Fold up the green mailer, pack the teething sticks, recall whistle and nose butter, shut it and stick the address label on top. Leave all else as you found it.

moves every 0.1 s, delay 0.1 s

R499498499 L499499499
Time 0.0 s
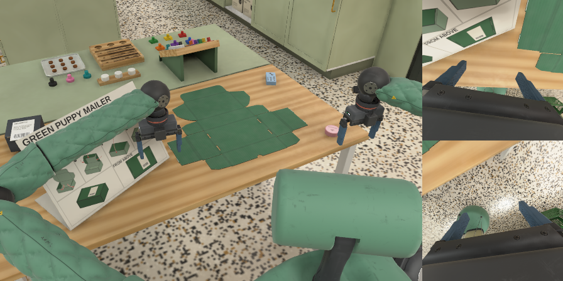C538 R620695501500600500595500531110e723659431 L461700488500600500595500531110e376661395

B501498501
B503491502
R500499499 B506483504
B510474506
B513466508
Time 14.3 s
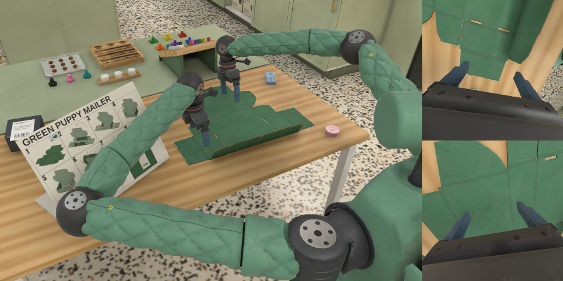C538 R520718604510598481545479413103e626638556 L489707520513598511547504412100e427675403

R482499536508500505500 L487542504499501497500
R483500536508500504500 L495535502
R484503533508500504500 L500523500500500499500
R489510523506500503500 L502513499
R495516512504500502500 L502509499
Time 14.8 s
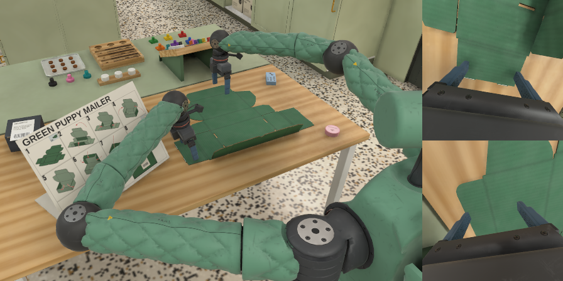C538 R510719623502600494546494412103e613647553 L482726522519598509546500411100e426683399

R500513504 L502508499
R500506501
hold
hold
R501504501500501500500
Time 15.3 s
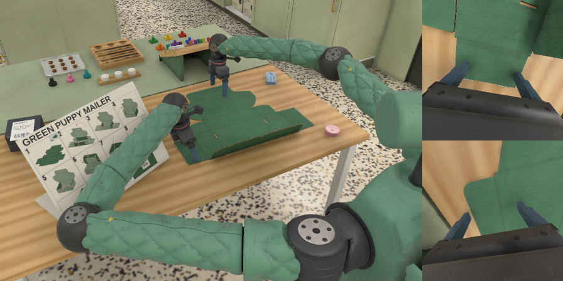C538 R508724627501600498547498412103e609651552 L482726522519598510546500411100e426684399

R501508502500502500496
R501510501
R502506500
R502504499
hold
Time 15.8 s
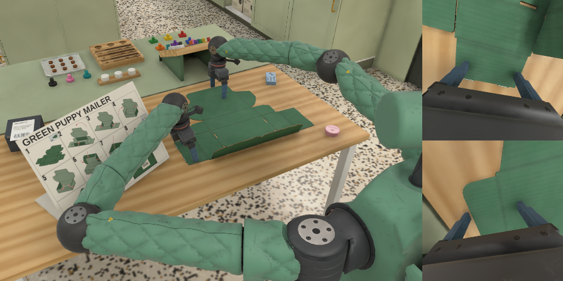C538 R508727627501600498545497411103e608654552 L482726522519598510546500411100e426684399

R502505499
R502505500501500500496
R502506500
R502506500502500501496
R502503501507500504500
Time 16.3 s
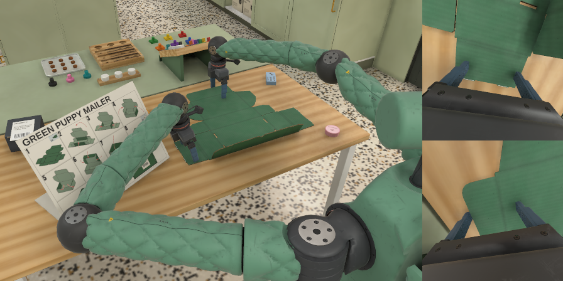C538 R508727627501600498545497411098e608654552 L482726522519598510546500411100e426684399

R502499500514500507496
R503498500516500508500
R503499499514500507500
R502499499513500506496e519493505
R502500499511500505507
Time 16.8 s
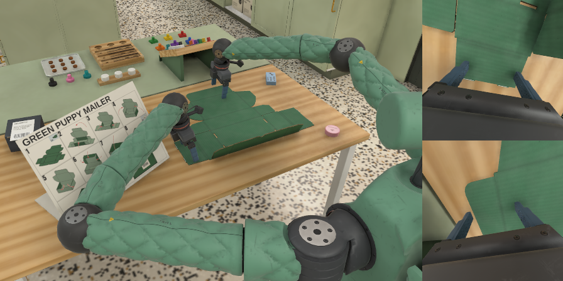C538 R509725627492599515544517412093e620643555 L482726522519598510546500411100e426684399

R501504502501500501500
R500509503492499496500
R499511500489499494500
R500507500490500495500
R500504501492500496500
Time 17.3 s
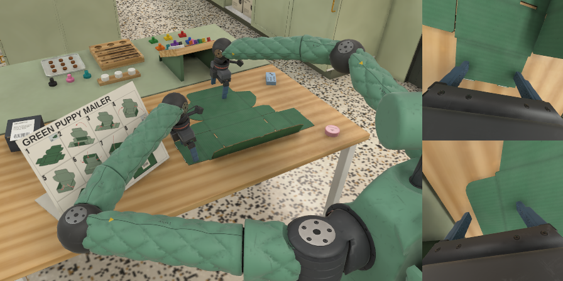C538 R509725627495599511545512411100e618647555 L482726522519598510546500411100e426684399

R500502501493500497500
R501500500496500498500
hold
hold
hold
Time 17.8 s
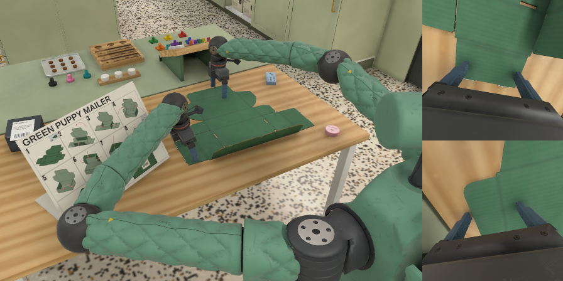C538 R509727627501600499545499411100e610654553 L482726522519598510546500411100e426684399

R501501499
R502503499499501500504
R502505499
R502506499
R502506498
